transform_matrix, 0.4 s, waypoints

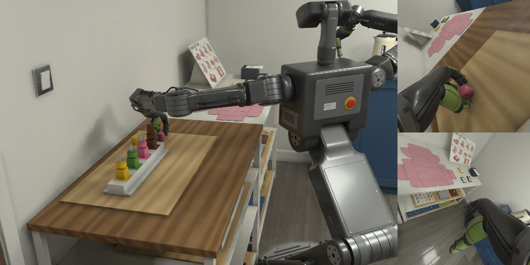R 384 -306 313, 0 0 -100, 100 0 0, 96, tips 15 -12 123, 21 106 124, 4 106 125, -13 107 122, -28 104 102. L 444 523 35, 0 0 -100, -63 78 -1, 41, tips 15 -19 124, 24 -75 125, 7 -75 126, -10 -40 66, -22 -39 59. Base. Camera -1220 925 707, 88 -31 -36, -34 -94 -3
right matrix: 0.002 1.000 0.000 0.384 1.000 -0.002 0.001 -0.306 0.001 0.000 -1.000 0.313; gripper: 0.096; thumb: 0.015 -0.012 0.123; index: 0.021 0.106 0.124; middle: 0.004 0.106 0.125; ring: -0.013 0.107 0.122; little: -0.028 0.104 0.102
left matrix: -0.779 -0.627 0.004 0.444 -0.627 0.779 -0.005 0.523 0.000 -0.006 -1.000 0.035; gripper: 0.041; thumb: 0.015 -0.019 0.124; index: 0.024 -0.075 0.125; middle: 0.007 -0.075 0.126; ring: -0.010 -0.040 0.066; little: -0.022 -0.039 0.059
base: 0.000 0.000 0.000

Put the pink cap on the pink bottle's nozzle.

right matrix: 0.002 1.000 0.000 0.384 1.000 -0.002 0.002 -0.306 0.002 0.000 -1.000 0.313
left matrix: -0.779 -0.627 0.005 0.444 -0.627 0.779 -0.005 0.523 -0.001 -0.006 -1.000 0.036; gripper: 0.030; thumb: 0.015 -0.024 0.124; index: 0.024 -0.071 0.125; middle: 0.007 -0.068 0.126; little: -0.021 -0.039 0.058
